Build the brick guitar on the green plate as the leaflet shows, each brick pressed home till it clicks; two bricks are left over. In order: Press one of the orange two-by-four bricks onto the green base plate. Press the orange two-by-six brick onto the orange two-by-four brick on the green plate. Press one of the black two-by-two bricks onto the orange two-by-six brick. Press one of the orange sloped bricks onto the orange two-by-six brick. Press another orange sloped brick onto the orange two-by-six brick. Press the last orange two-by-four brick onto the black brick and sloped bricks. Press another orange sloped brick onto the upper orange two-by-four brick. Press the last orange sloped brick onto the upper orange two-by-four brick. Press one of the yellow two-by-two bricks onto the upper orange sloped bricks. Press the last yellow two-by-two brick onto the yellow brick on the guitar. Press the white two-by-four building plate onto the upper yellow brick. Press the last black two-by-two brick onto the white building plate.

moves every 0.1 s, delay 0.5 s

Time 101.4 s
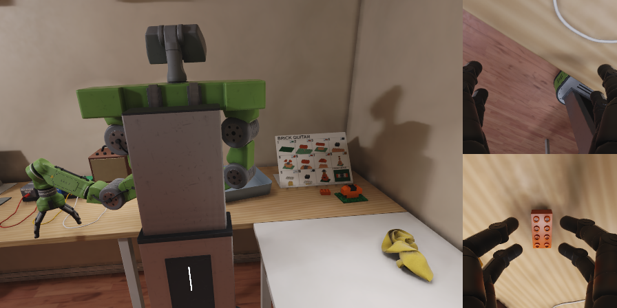C518 R404648528496600501469500405046t518469646i518531647m482531647r482469647e473613497 L316647484500600500582500558126t518574647i518426647m482426647r482574647e389607475

R491512504500501501500e494501503
R492517504
R496518501
R499516500
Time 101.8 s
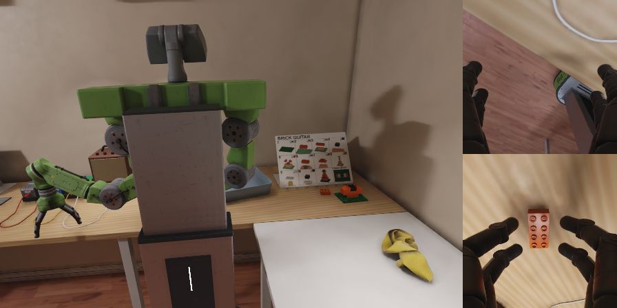C518 R404648528495600501469500405046t518469646i518531647m482531647r482469647e472614497 L316647484500600500582500558126t518574647i518426647m482426647r482574647e389607475

R501512499t500502500i500497500m500497500r500503500
R502507500t500508500i500492500m500492500r500508500
R501504499t500512500i500488500m500488500r500512500
Rt500512500i500488500m500488500r500512500
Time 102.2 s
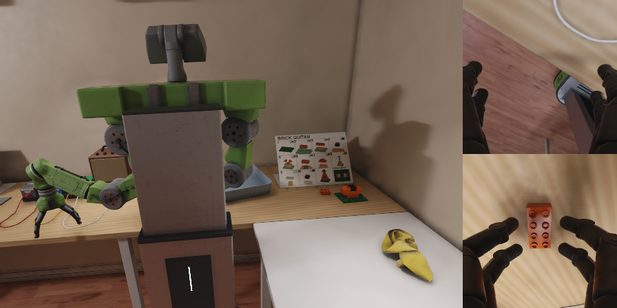C518 R401654529495600501468499405046t518469646i518531647m482531647r482469647e471615498 L316647484500600500582500558126t518574647i518426647m482426647r482574647e389607475

Rt500505500i500495500m500495500r500504500
Rt500512495i500481492m500481492r500519492
Rt500525487i500463480m500464480r500536480
Rt500533481i500453469m500453469r500547469
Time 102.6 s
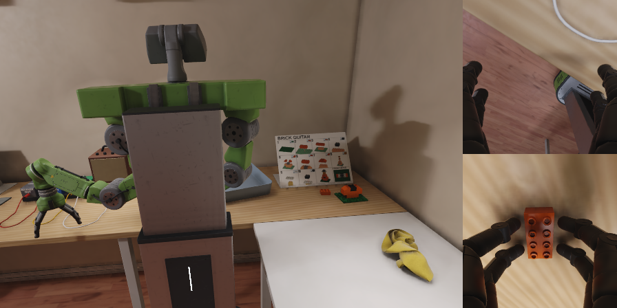C518 R401658529495600501468500405037t518473646i518527647m482527647r482474647e471617497 L316647484500600500582500558126t518574647i518426647m482426647r482574647e389607475

R501499500i500455471m500455471r500546470
Rr500545471
hold
Rt500531483
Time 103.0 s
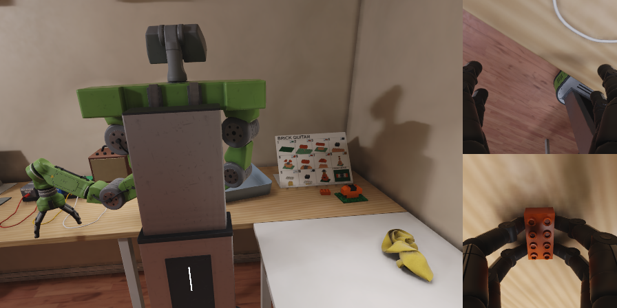C518 R401659529495600501468500405026t518479647i518521647m482521647r482479647e471617497 L316647484500600500582500558126t518574647i518426647m482426647r482574647e389607475

hold
R502499499
hold
R502499499
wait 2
R503486501500501500500
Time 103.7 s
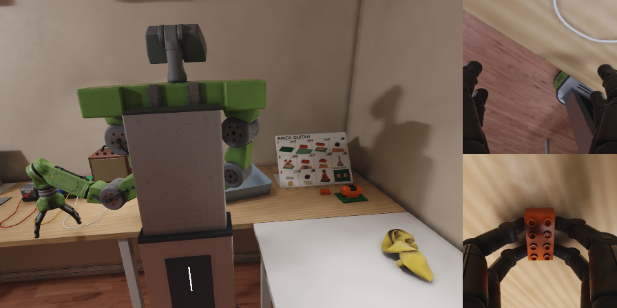C518 R401658529494600501468500405024t519480645i518521646m482520646r482480646e471617497 L316647484500600500582500558126t518574647i518426647m482426647r482574647e389607475

R507473504500502500500
R522470516500506500500
R538473528500511499500
R548476535500514499500
R551479538500514500500
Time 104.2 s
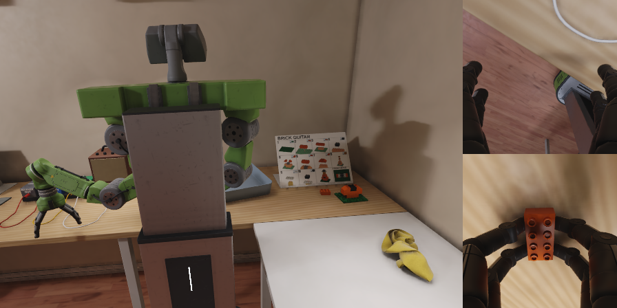C518 R401658529494600501468500405024t519480645i518521646m482520646r482480646e472617497 L316647484500600500582500558126t518574647i518426647m482426647r482574647e389607475

R551481539500514499500
R552482540500515499500
R552481539500515499500
R552481539500515499500
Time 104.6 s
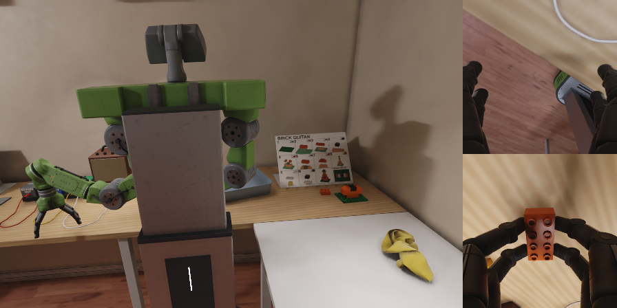C518 R410647536494600502460500408024t519480645i518521646m482520646r482480646e475613499 L316647484500600500582500558126t518574647i518426647m482426647r482574647e389607475

R553483538500516499500
R555485536500517499500
R557487533500519499500
R560490530501521499500
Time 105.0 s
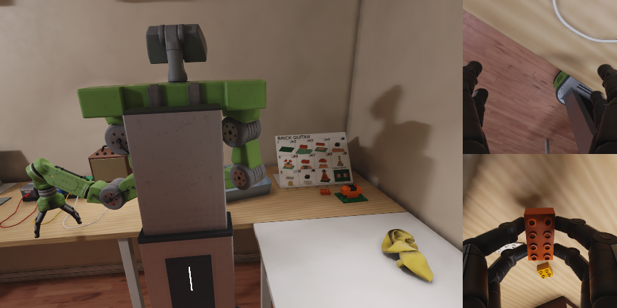C518 R431639552494600503442499419024t519480645i518521646m482520646r482480646e485608502 L316647484500600500582500558126t518574647i518426647m482426647r482574647e389607475

R562494527501523499500
R564497523500525499500
R565500519500527499500
R566501515500527499500
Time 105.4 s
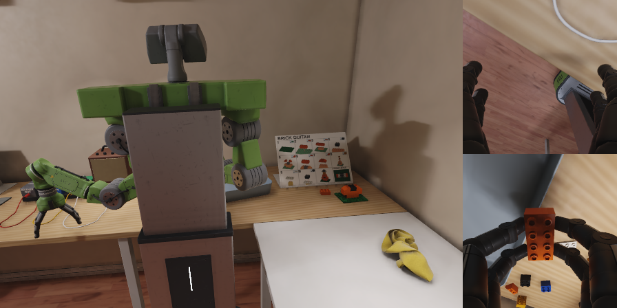C518 R453632568495600503424499434024t519480645i518521646m482520646r482480646e493601506 L316647484500600500582500558126t518574647i518426647m482426647r482574647e389607475

R567501509500528499500
R568500504501528499500
R568500499501528499500
R568500495500527499500
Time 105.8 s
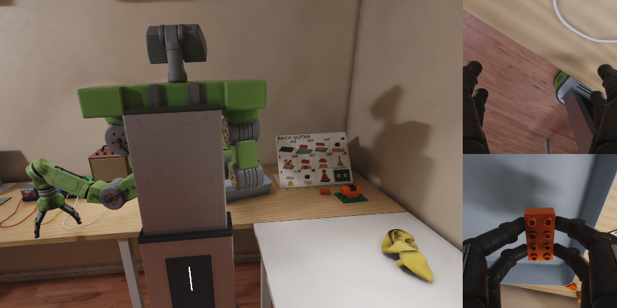C518 R479629579497600505407499463024t519480645i518521646m482520646r482480646e500598509 L316647484500600500582500558126t518574647i518426647m482426647r482574647e389607475

R567500490500527499500
R566499487500527499500
R566499486500527499500
R566499486500527499500
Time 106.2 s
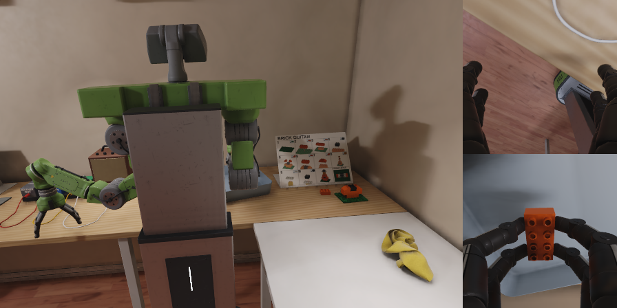C518 R507629583499600505400499502024t519480645i518521646m482520646r482480646e508599510 L316647484500600500582500558126t518574647i518426647m482426647r482574647e389607475

R566499485500526499500e521492502 Le500501500
R566499485499524499500
R566500484500523499500
R566501484500522499500
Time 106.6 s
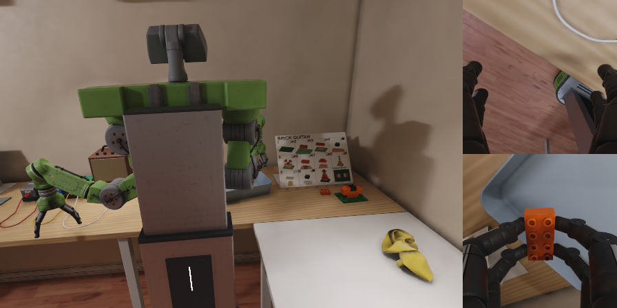C518 R535629580501600506409499541024t519480645i518521646m482520646r482480646e516599509 L316647484500600500582500558126t518574647i518426647m482426647r482574647e389607475

R565502484500520499500
R565502483500518499500
R565503482500516499500
R565504481500514498500
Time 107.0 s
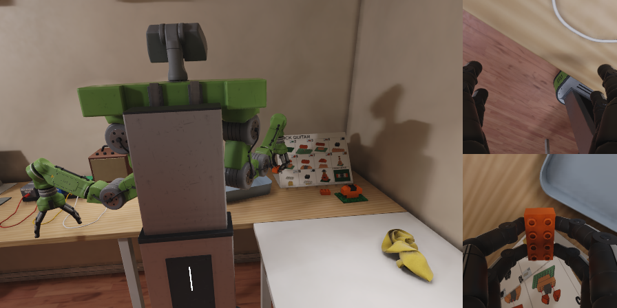C518 R563629573503600504430499572024t519480645i518521646m482520646r482480646e525596509 L316647484500600500582500558126t518574647i518426647m482426647r482574647e389607475

R564505481501512498500
R564505481501511499500
R564505481501510499500
R563505481501509498500
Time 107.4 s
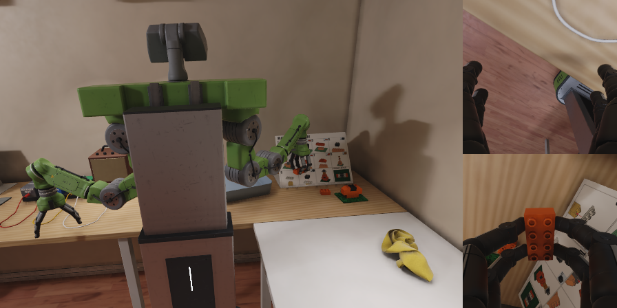C518 R587630567503600503452499588024t519480645i518521646m482520646r482480646e539596513 L316647484500600500582500558126t518574647i518426647m482426647r482574647e389608475

R562505481501509498500
R557506482500508498500
R539511487501506498500
R519515494
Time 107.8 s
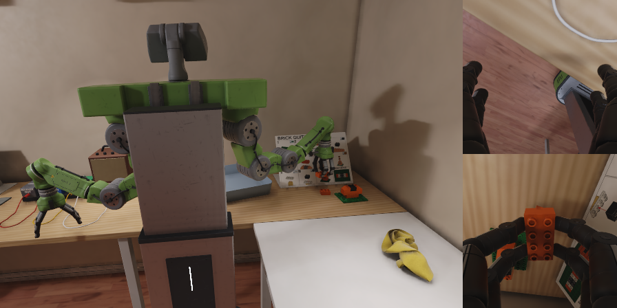C518 R618632558504600501472500596024t519480645i518521646m482520646r482480646e556594514 L316647484500600500582500558126t518574647i518426647m482426647r482574647e389608475

R506511498501501498500
hold
hold
hold
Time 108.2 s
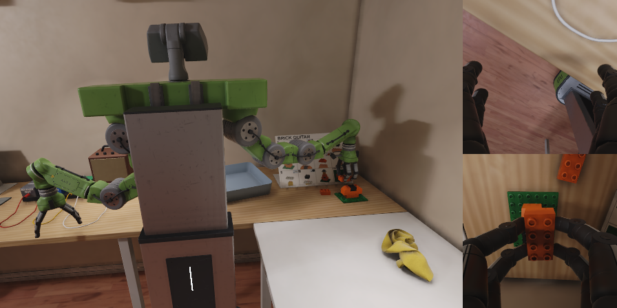C518 R644636550504600500485500599024t519480645i518521646m482520646r482480646e574584514 L316647484500600500582500558126t518574647i518426647m482426647r482574647e389607475

R500499499
hold
hold
hold
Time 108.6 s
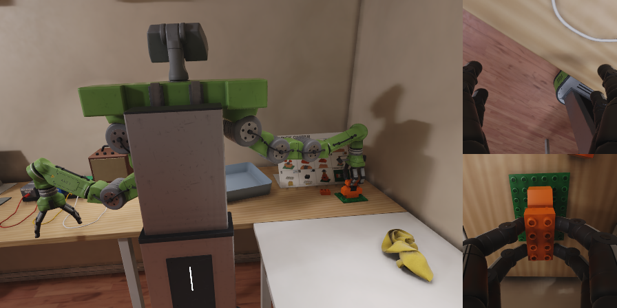C518 R649640548505600501488500599024t519480645i518521646m482520646r482480646e577583514 L316647484500600500582500558126t518574647i518426647m482426647r482574647e389608475

hold
R498500499
R498501499500499500500i500454470r500544472
hold
hold
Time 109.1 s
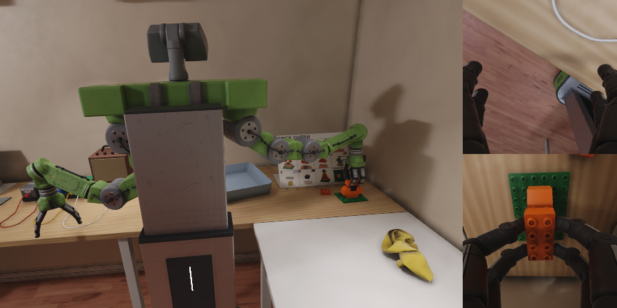C518 R649640548505600501488499599024t519480645i518521646m482520646r482480646e576583513 L316647484500600500582500558126t518574647i518426647m482426647r482574647e389608475

hold
hold
hold
hold
hold
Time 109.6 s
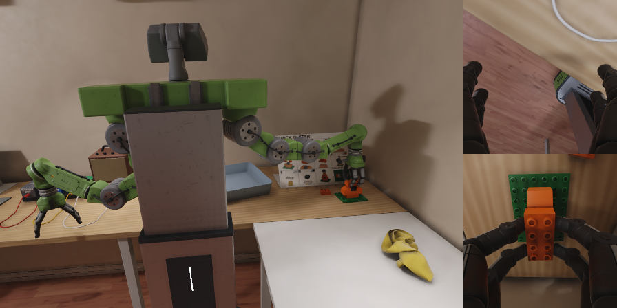C518 R649641548505600501487500599024t519480645i518521646m482520646r482480646e576583513 L316647484500600500582500558126t518574647i518426647m482426647r482574647e389608475

R499500500
R499501500
R499501500
R499501499
hold
R499501499
R499501499
R499503499
R499506499
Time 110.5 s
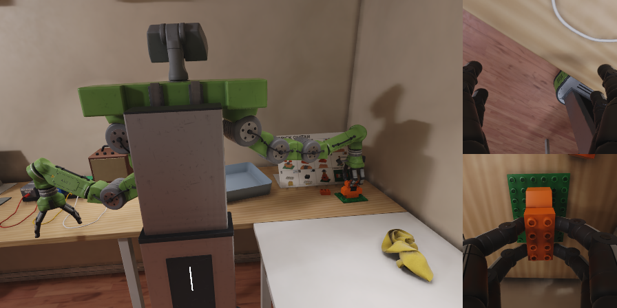C518 R649641548505600501487500599024t519480645i518521646m482520646r482480646e576583514 L316647484500600500582500558126t518574647i518426647m482426647r482574647e389608475

R499509499
R499512499
R499514499
hold
Ri500455472
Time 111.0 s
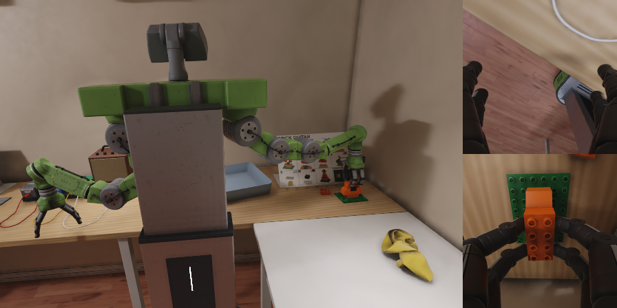C518 R649642548505600501487499599024t519480645i518521646m482520646r482480646e576584514 L316647484500600500582500558126t518574647i518426647m482426647r482574647e389608475

hold
hold
R499508498502500501500
R499503498503500502500
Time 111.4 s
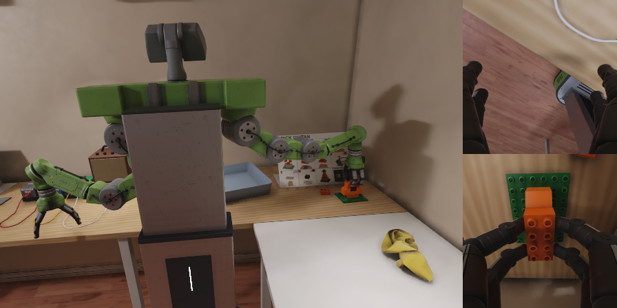C518 R649642548506600502487499599024t519480645i518520646m482520646r482480645e576583514 L316647484500600500582500558126t518574647i518426647m482426647r482574647e389608475

R499502499498500501500
R499501500494500500500
R499502500497500499500
R499502499501500500500
R499505498502500500500
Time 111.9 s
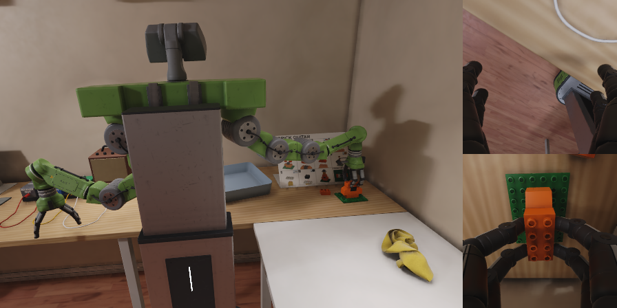C518 R649642548506600504487497599024t518480645i518520646m482520646r482480645e576584513 L316647484500600500582500558126t518574647i518426647m482426647r482574647e389608475

R499508498
R499511499
R499514499500500501500
R499514499
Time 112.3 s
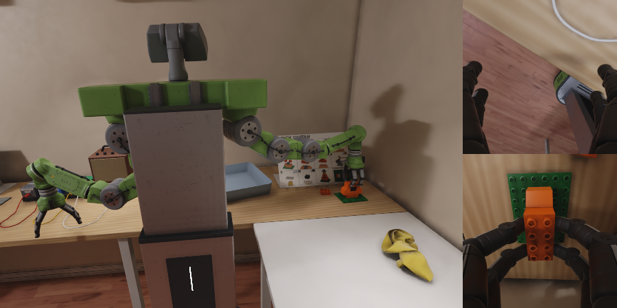C518 R649642549506600500487501599024t519480645i518520646m482520646r482480645e576583514 L316647484500600500582500558126t518574647i518426647m482426647r482574647e389608475

hold
hold
hold
R499505499
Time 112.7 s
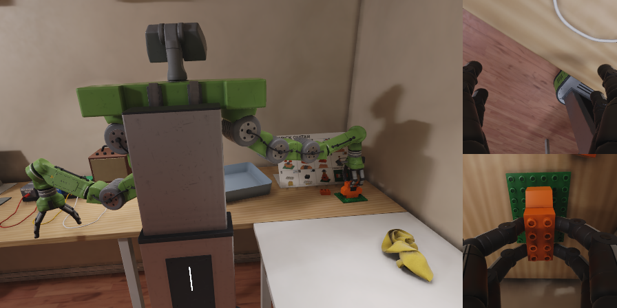C518 R649642548506600502487499599024t519480645i518520646m482520646r482480645e576584514 L316647484500600500582500558126t518574647i518426647m482426647r482574647e389608475

R499500499
R499498499
R499496499
hold
hold
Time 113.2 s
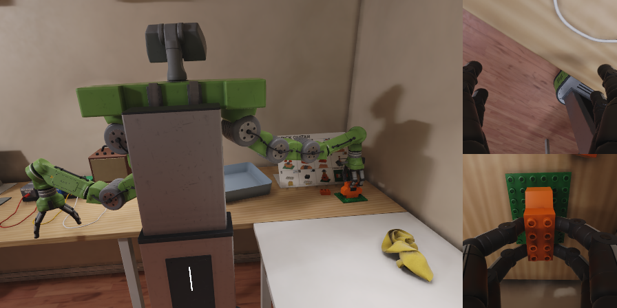C518 R649643548506600502487499599024t519480645i518520646m482520646r482480645e576584514 L316647484500600500582500558126t518574647i518426647m482426647r482574647e389608475

hold
hold
R499500499t500524489i500464481m500464481r500536481
R499501499t500509497i500486496m500486496r500514496
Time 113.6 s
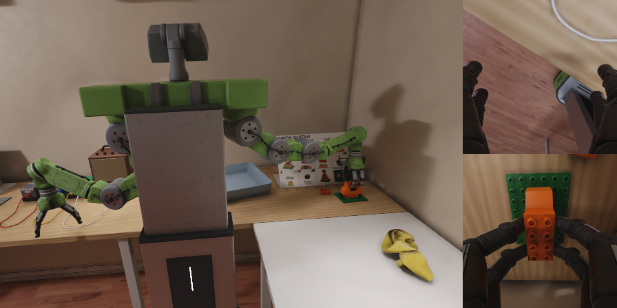C518 R649643548505600501487499599024t518480645i518520646m482520646r482480646e576584513 L316647484500600500582500558126t518574647i518426647m482426647r482574647e389608475

Rt500499500i500500501m500500501r500500501
Rt500499500i500501500m500501500r500499500
R499500499t500499500i500501500m500501500r500499500
Rt500499499i500501499m500501499r500499499
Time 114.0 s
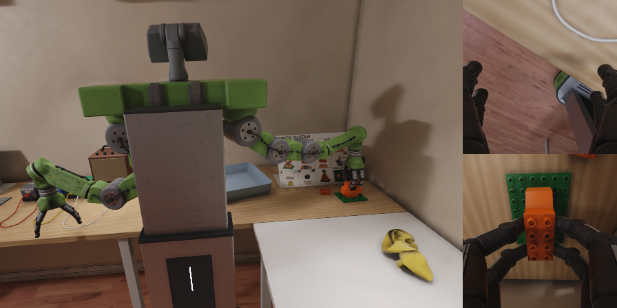C518 R649642548505600501487499599024t518480645i518520646m482520646r482480646e576584513 L316647484500600500582500558126t518574647i518426647m482426647r482574647e389608475

Rt500495500i500506500m500506500r500494500
Rt500491501i500509500m500509500r500491500
hold
Rt500496501i500504500m500504500r500496500
R499496499
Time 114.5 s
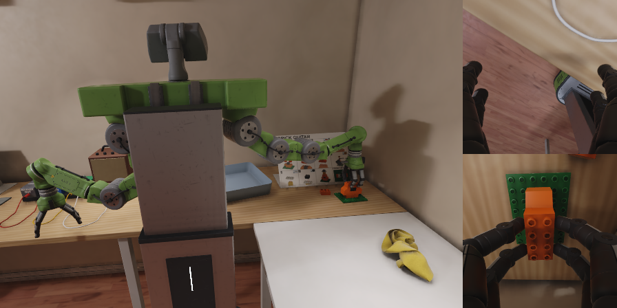C518 R648643548505600502487499599030t518477646i518523647m482523647r482477646e576584513 L316647484500600500582500558126t518574647i518426647m482426647r482574647e389608475

R498485499
R493474501500499500500
R474473507500496500500
R453481513500492500500
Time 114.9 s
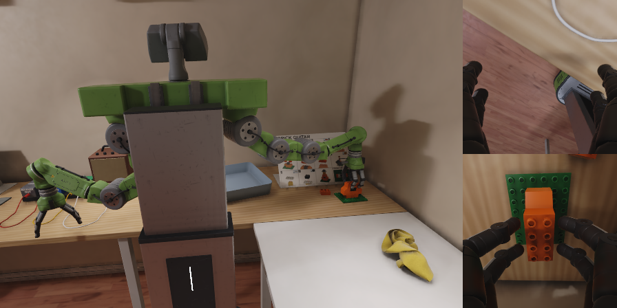C518 R648643548505600501487499599044t518470646i518530646m482530646r482470646e576584513 L316647484500600500582500558126t518574647i518426647m482426647r482574647e389608475

R441488516500490501500
R437492518499490501500
R437495518499490501500
R437496518499489501500
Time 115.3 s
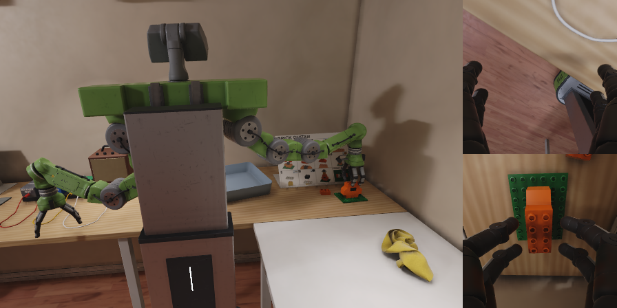C518 R648637549505600502487499599046t519469647i518531646m482531646r482469646e575584514 L316647484500600500582500558126t518574647i518426647m482426647r482574647e389608475

R436496518499488502500
R436496517499488502500
R436497516499488502500
R436497516500488502500
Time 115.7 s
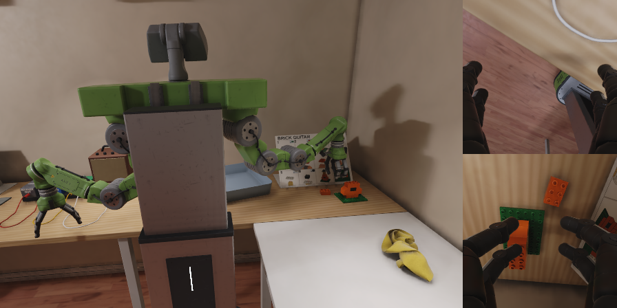C518 R629632555506600503476499597046t518469647i518531646m482531646r482469646e561593514 L316647484500600500582500558126t518574647i518426647m482426647r482574647e389608475

R436498515500487501500
R436499514499486501500
R436499514499486502500
R435500514499486502500
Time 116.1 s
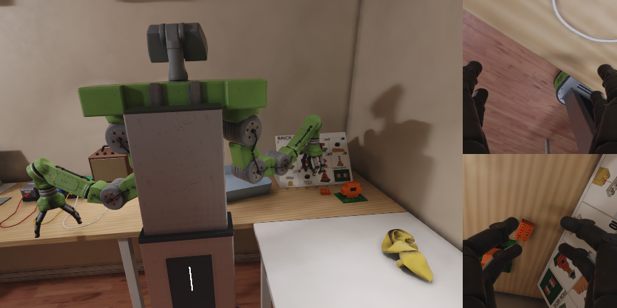C518 R599630564506600503458500591046t519469647i518531646m482531646r482469646e544597514 L316647484500600500582501558126t518574647i518426647m482426647r482574647e389608475

R435501512500485501500
R436501511500484501500
R436501511500484501500
R435501510500484501500
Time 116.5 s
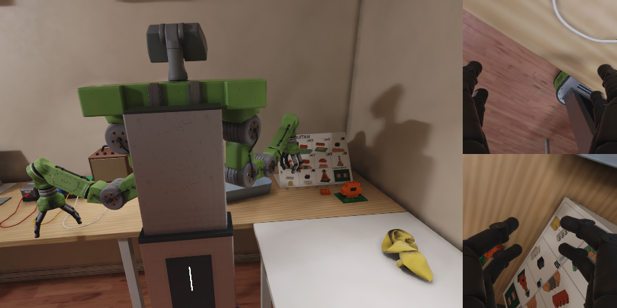C518 R572628572505600504442500582046t519469647i518531646m482531646r482469646e530598511 L316647484500600500582500558126t518574647i518426647m482426647r482574647e389608475

R435502507499484501500
R435501504499485501500
R435501500500485501500
R435501496500485501500
